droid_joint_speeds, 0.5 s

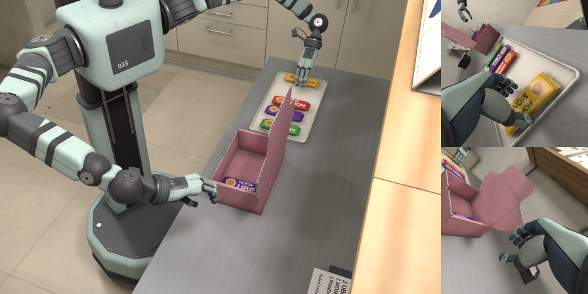R joints 104 45 58 81 4 -35 -93, 599 -133 988, 17 40 -90, 33 84 43, 30, tips 13 18 104, 18 60 105, 3 60 105, -10 61 102. L joints 128 69 -35 61 -52 -61 -96, 307 576 846, 0 1 -100, -41 91 1, 56, tips 12 -5 105, 18 -73 105, 3 -73 105, -10 -74 102. Torso joints 730. Base. Camera 1127 -528 1779, -55 47 -69, 66 75 -1

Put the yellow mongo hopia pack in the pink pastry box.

[0.00, -0.01, 0.00, -0.01, 0.00, 0.00, 0.00, 0.63, 0.000, 0.000, 0.000, 0.000, 0.000, 0.000, 0.000, 0.000, 0.000, 0.000, 0.000, 0.000, -0.09, 0.02, 0.10, -0.02, 0.05, 0.01, -0.04, 0.30, 0.000, -0.002, 0.000, 0.000, 0.000, 0.000, 0.000, 0.000, 0.000, 0.000, 0.000, 0.000, 0.000, 0.000, 0.000, 0.000]
